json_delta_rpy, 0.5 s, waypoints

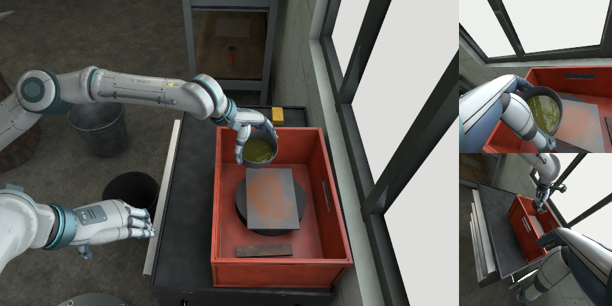R 427 -71 280, 0 0 -100, 94 33 0, 93, tips 15 -10 122, 21 103 119, 4 105 123, -13 105 119, -28 101 98. L 770 111 213, 12 -29 -95, -92 -39 0, 93, tips 15 10 121, 22 -108 117, 4 -104 123, -12 -102 119, -28 -98 101. Camera 550 -383 844, 18 61 -77, 96 -28 0

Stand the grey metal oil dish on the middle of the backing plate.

{"right": {"position": {"x": 0.0, "y": 0.1, "z": -0.2}, "rotation": {"roll": 0.1, "pitch": 0.0, "yaw": 0.0}}, "left": {"position": {"x": 27.1, "y": -54.2, "z": -87.7}, "rotation": {"roll": -0.1, "pitch": -0.3, "yaw": 0.0}, "grip": 0.92, "thumb": {"thumb_x": -3.0, "thumb_y": -15.9, "thumb_z": 1.0}, "index": {"index_x": -2.9, "index_y": 17.0, "index_z": 4.0}, "middle": {"middle_x": 1.3, "middle_y": 15.7, "middle_z": 1.7}, "ring": {"ring_x": 1.3, "ring_y": 3.7, "ring_z": 0.9}, "little": {"little_x": -0.1, "little_y": -0.1, "little_z": 0.3}}}
